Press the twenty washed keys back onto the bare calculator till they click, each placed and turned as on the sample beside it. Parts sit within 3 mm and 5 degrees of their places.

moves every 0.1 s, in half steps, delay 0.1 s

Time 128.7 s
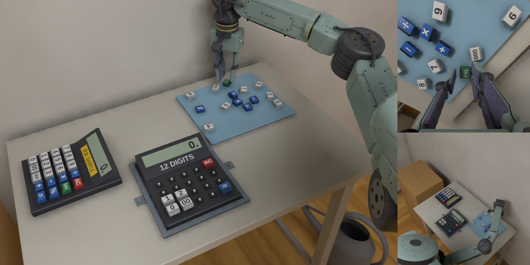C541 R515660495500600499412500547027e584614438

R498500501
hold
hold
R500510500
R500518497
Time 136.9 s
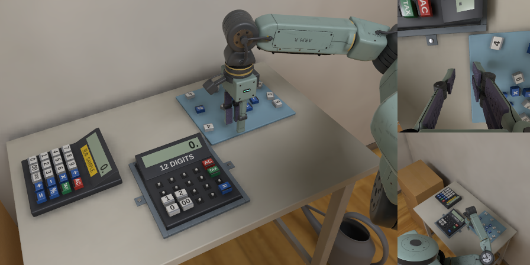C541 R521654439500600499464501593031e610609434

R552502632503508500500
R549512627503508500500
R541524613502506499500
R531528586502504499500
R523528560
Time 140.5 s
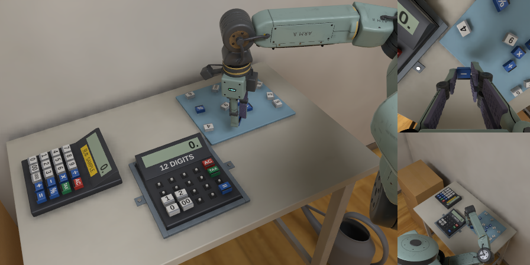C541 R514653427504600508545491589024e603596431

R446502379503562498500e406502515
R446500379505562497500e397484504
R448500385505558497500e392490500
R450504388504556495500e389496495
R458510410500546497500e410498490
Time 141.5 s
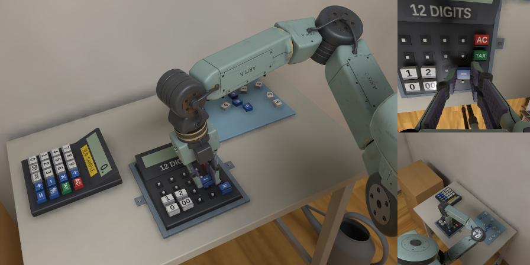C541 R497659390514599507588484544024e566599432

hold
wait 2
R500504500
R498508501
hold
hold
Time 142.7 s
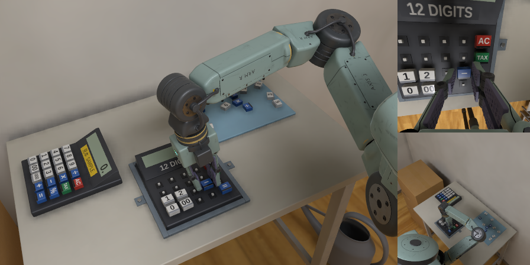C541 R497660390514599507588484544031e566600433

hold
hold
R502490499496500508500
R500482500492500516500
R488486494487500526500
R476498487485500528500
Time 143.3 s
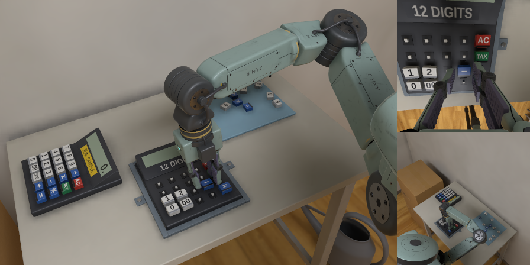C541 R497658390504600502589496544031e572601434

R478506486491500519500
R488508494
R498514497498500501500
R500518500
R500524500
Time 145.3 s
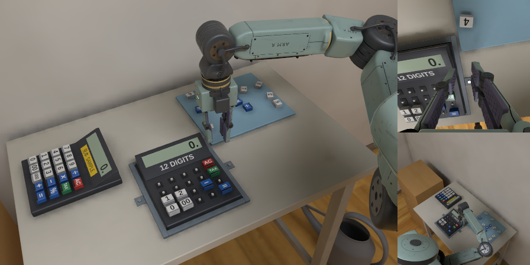C541 R507654428500600500597500524027e596606436

R542500625501520502500
R543500626502520499500e530514498
R542500622502518499500
R541500623502518499500
R541502623502518499500
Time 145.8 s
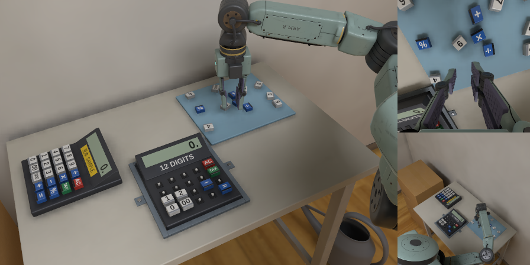C541 R520654463500600499600500506027e604609435

R539516617503518500500
R535528605503516500500
R527530579503512500500
R515526556502510499500
R504516527
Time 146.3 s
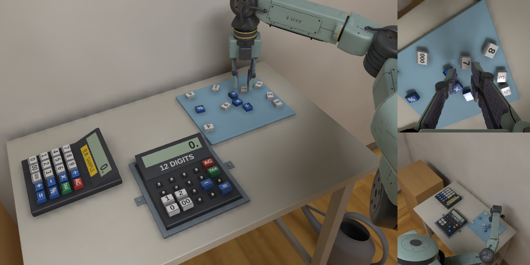C541 R527660484500600499600500495027e602613436

R500506510
hold
hold
R499500498
hold
R499506498
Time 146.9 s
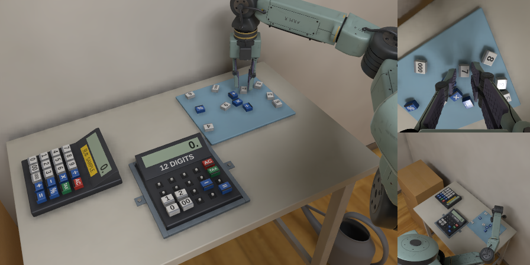C541 R527661485500600500600500494027e602613436

R499516498500498500500
R500520497
R500518497
R502510499
R500506500
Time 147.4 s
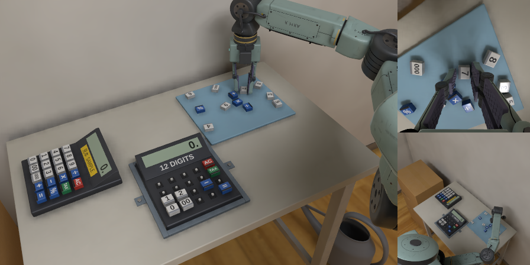C541 R527664484500600500600500495027e603615437

hold
hold
hold
R500500500500500500490
hold
hold
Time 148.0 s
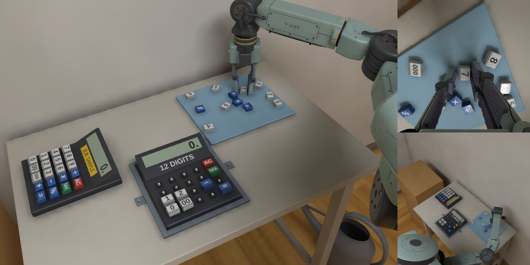C541 R527665485500600500600500495021e603615437

hold
R500500500500500500493
hold
R500490500
R500474500
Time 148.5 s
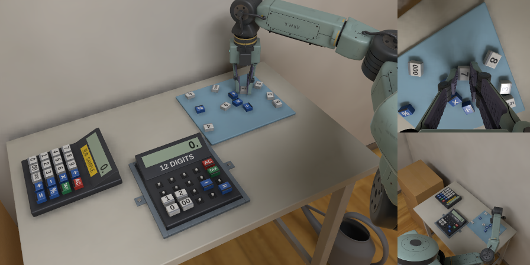C541 R527664485500600500600500495020e602614437

R494456487500492500500
R480444468500478500500
R463452441500462500500
R447476415500446500500
R435494394500432500500
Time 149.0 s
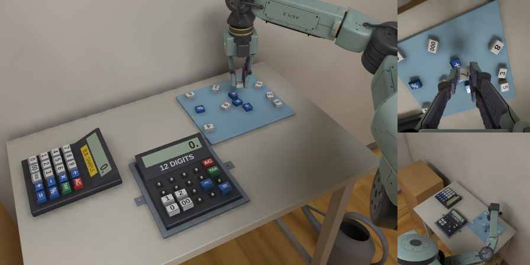C541 R519654471500600501597500526020e601609436

R428500384500424500500e475508506
R428500382500424500500e461510508
R428500382497424500500
R428498382497424500500e442484502
R427498380497422500500e439472497
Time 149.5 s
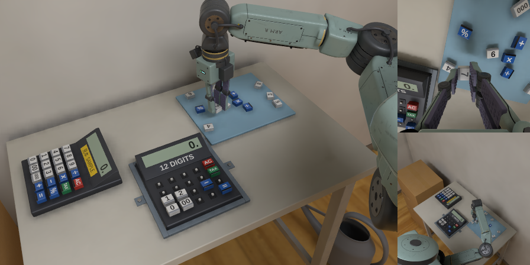C541 R502653444500600501564499577020e590609437

R427500380500422500500
R428502384498424501500
R427502383498424501500
R426500381498424501500
R430502383500426500500
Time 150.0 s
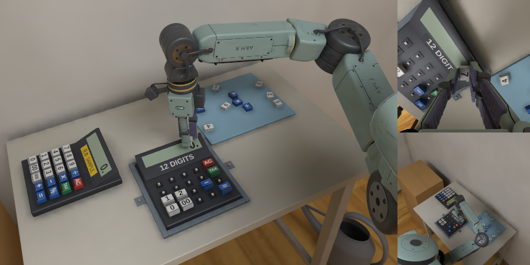C541 R483653413500600501501499600020e569607435

R434506390498430501500
R446512411498442501500
R459518436498458501500
R475524461500474500500
R490524485
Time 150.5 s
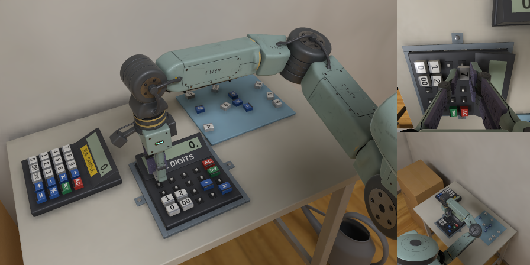C541 R471657392500600501456499590020e551609431

R499518498
R501510502
hold
hold
hold
R501504502
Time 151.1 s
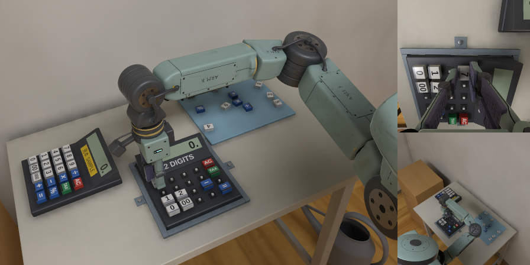C541 R471660392500600501455500590020e551610431

R502510503
hold
R500504503
hold
R500500500
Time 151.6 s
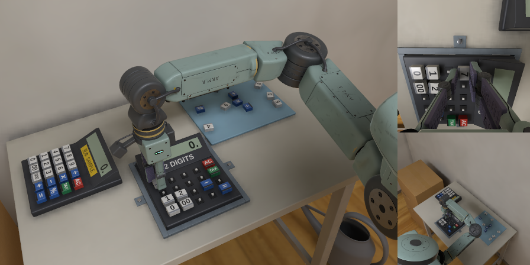C541 R471661393500600501456500590020e551611431

R500500500500500500510
R500500500500500500506
hold
hold
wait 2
R500488500497500500500
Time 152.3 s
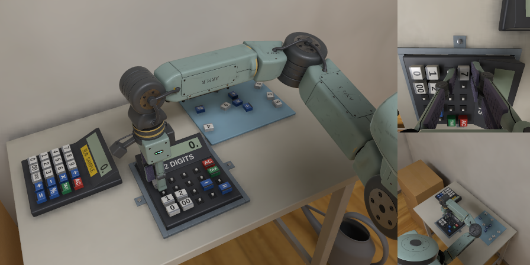C541 R471661393500600500456500590026e551611431

R500478497496500498500
R505480487493500497500
R511494475492500496500
R511504477
R506510488
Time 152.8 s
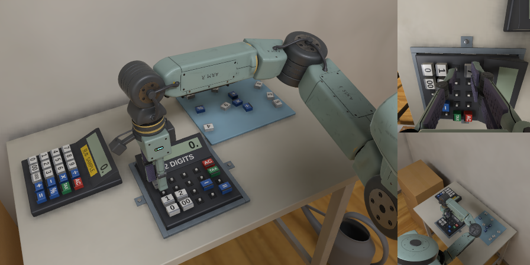C541 R472658389502600496456505590026e551611431

R502514496
R500518500
R500524500
R500528500
hold
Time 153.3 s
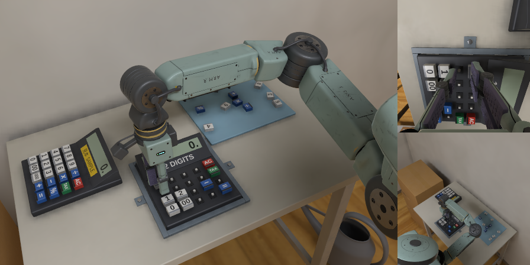C541 R473659388501600497456503590026e551611431

hold
R500506500502500499500
R504486502506498501500
R516472518504492502500
R532468538501486502500
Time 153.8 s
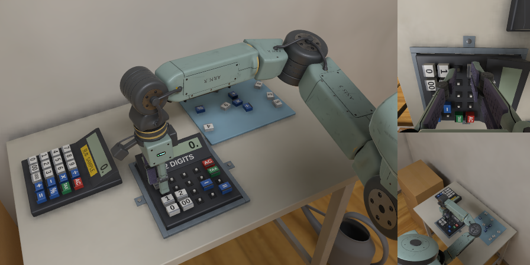C541 R474657390500600500454500589026e553609431

R551482562500478500500
R567494580500472500500e591494524
R579500594500466500500e607496522
R582498599499464498500e609506519
R582500599499464498500e603508510
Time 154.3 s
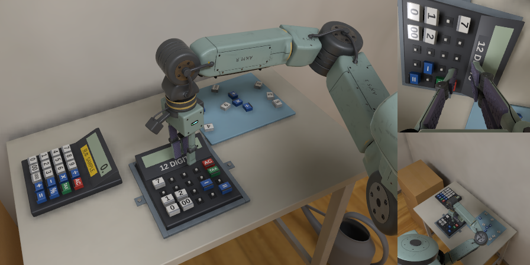C541 R491654410499600500433500574026e576609437

R583502600499464498500e606494501
R584500602502464499500e603496496
R583498600502464499500e590504492
R583500600502464499500e587492485
R582500599500464500500e581494482
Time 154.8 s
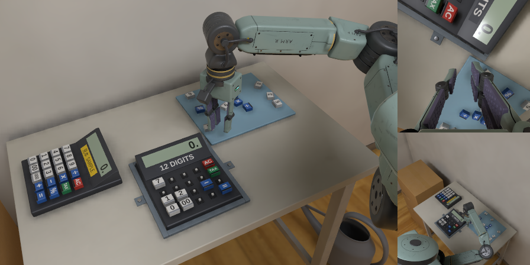C541 R512654436500600500413500549026e601609436

R582500599502464499500
R583502600502464499500e561500482
R582500599502464499500e555488478
R583500600502464499500e548496481
R580512595500464500500
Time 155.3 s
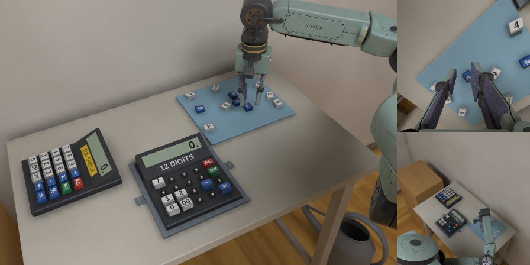C541 R534654461500600500402500520026e617608431

R571526587500468500500
R552530563502476499500
R536526543502484499500
R518516522502492499500
hold
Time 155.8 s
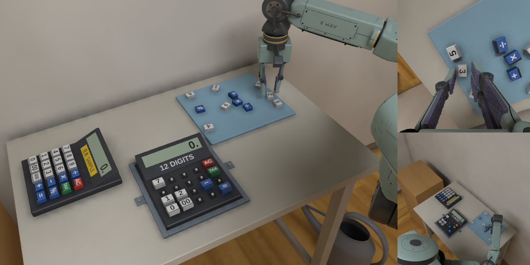C541 R546660477500600500400500501026e622614430

hold
hold
hold
R499510498500498500500
R500520497
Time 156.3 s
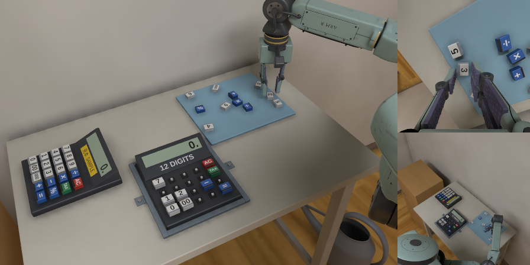C541 R546661477500600500400500500026e622614430

R502522499
R500514500
hold
R500502500
hold
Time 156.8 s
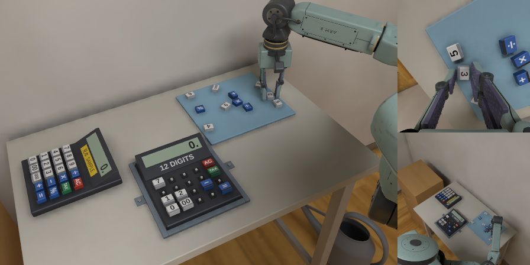C541 R546664476500600500400500500026e623616430

hold
R499500498500500500490
hold
R500500500
hold
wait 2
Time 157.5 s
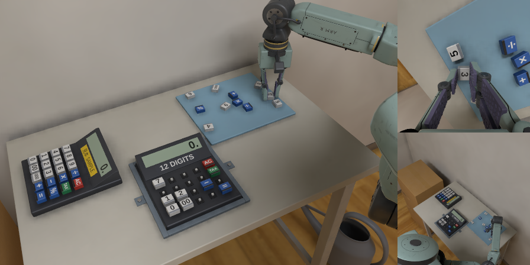C541 R546664476500600500400500500020e623616430

R500490500500500500494
R500474500
R492458489500504500500
R481446469501510502500
R464450442501520502500
R451472417500530503500
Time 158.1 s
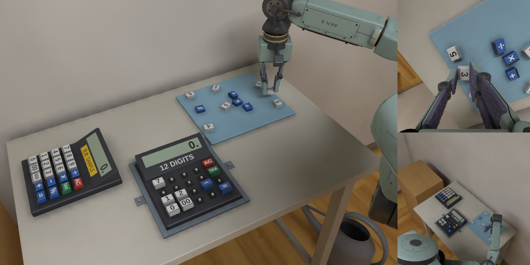C541 R544655472499600501400499505020e622610429

R437494397499536506500
R433502388499538506500
R432500387499540506500
R431500385499540506500
R428502384502542506500
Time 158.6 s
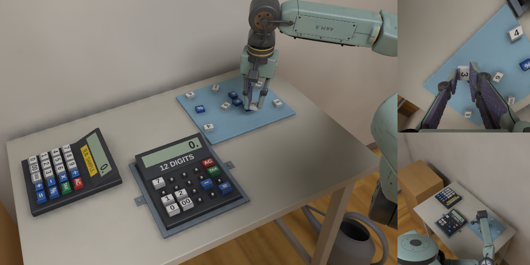C541 R526653442496600503409495540020e617604430

R428502384502542506500
R430500383502540506500e432480514
R430500383502540506500e419488518
R430500383501542504500e402500521
R427500383501542504500e387492514
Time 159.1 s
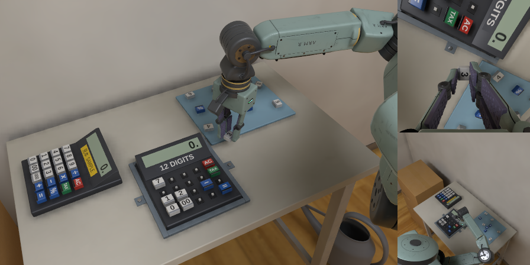C541 R510653415493600507427490567020e598598433

R430502388503540505500e381496508
R437504397503536505500e381496498
R446510411502532503500e395494491
R460518437501524502500e421500489
R475524461501514502500e447518498
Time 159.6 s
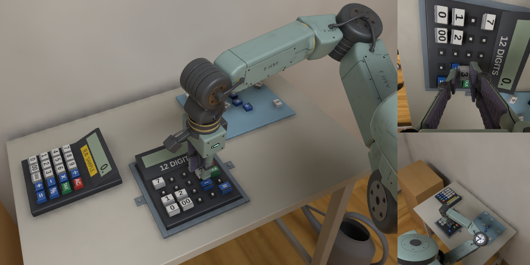C541 R493655388494599513453486587020e570597432

R491524484e474532509
R499518496498502501500e493528510
Re502514506
hold
hold
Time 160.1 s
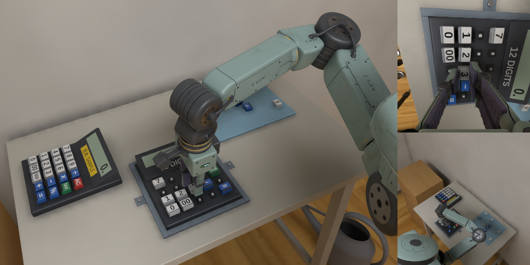C541 R492659386494599512456486589020e567602433

hold
R498504501
R497510502
hold
hold
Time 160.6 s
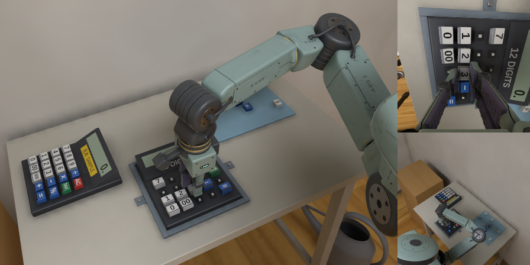C541 R491660386494599512456486589020e567602434

hold
hold
R500500497
hold
hold
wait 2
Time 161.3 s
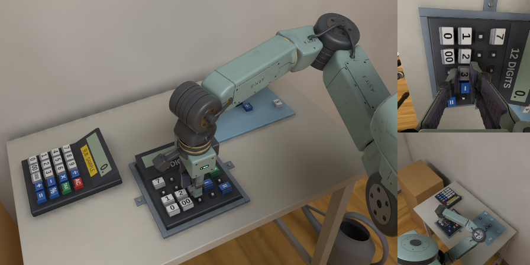C541 R491660386494599513456486589020e567602433

R500500500500500500510
R500500500500500500506
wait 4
R500502500
hold
hold
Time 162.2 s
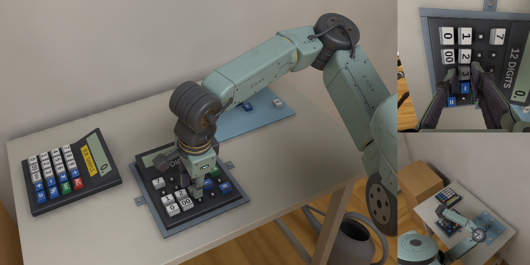C541 R491660386494599513456486589026e567602434

hold
R500490503492500496500
R500482500484500492500
R506486491477500489500
R512496479476500487500
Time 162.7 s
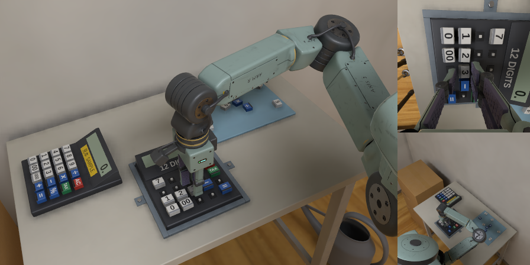C541 R492658385498600503455496589026e567604434

R510506483483500490500
R505510489
R502516496
R500518497
R502522499
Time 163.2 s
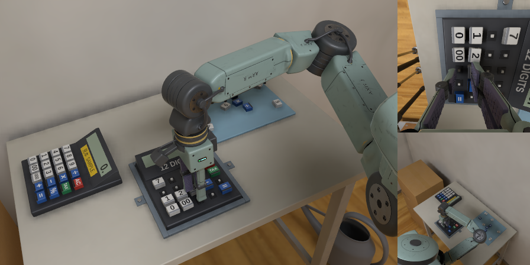C541 R493659383502600496456504589027e567607435

R502528499
hold
R502526499496500498500
hold
hold
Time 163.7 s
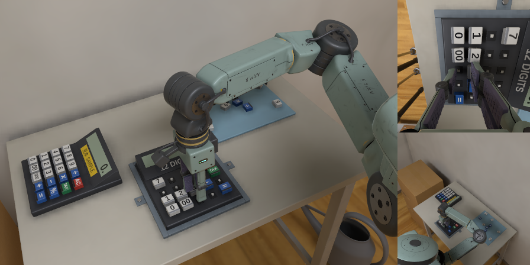C541 R493659383501600497456503590026e567607435

R500506500502500499504
R501486504506500501500
R503474525504504502500
R507468551501510502500
R511480585500516500500
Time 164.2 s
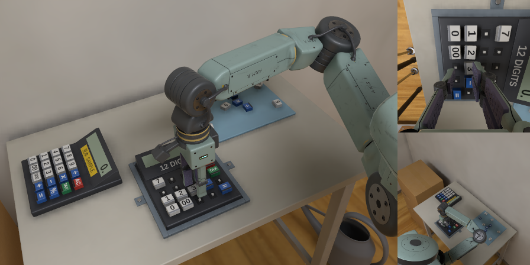C541 R494655388500600501458499591030e570604435

R513494608500520500500
R515500624500524500500
R516500633500526500500
R515500632500524500500
R516500636500526500500e537514503
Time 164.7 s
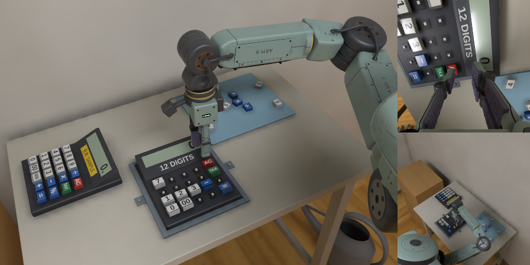C541 R498654423500600499480501598030e585607437

R516500633502526499500e527514503
R516500636503526500500
R516500636503526500500
R514500634503526500500
R516500636502526499500
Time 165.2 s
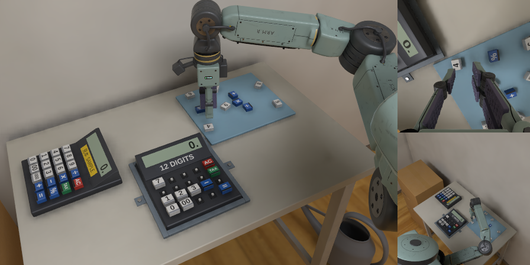C541 R502654458500600499504501600030e589609437

R514502634503524500500
R512514624503524500500
R512524614503522500500
R506530589503516500500
R505526563503512500500
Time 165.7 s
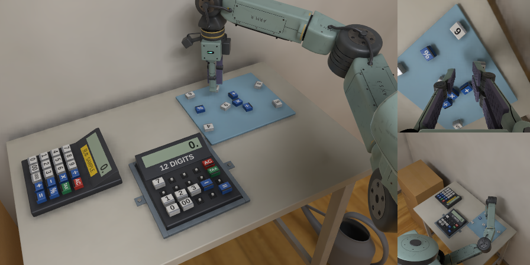C541 R505658484500600499521501598030e581612438

R499516530
hold
R497500500
hold
R500502500
